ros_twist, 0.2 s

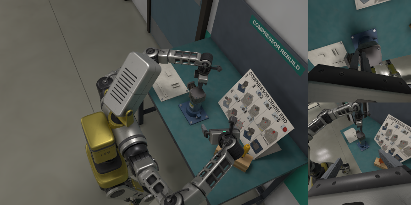R 394 -228 1253, 28 76 -59, 94 -34 0, 110. L 566 152 1013, 1 1 -100, -50 -87 -1, 8. Base. Camera -154 -715 2343, 26 52 -81, 91 -41 3

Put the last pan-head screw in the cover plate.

right_twist: {linear: {x: 0.000, y: 0.000, z: 0.000}, angular: {x: 0.00, y: 0.00, z: 0.00}}
right_gripper: {position: 0.110}
left_twist: {linear: {x: 0.000, y: -0.001, z: -0.022}, angular: {x: 0.00, y: 0.00, z: 0.00}}
left_gripper: {position: 0.000}
cmd_vel: {linear: {x: 0.000, y: 0.000}, angular: {z: 0.00}}
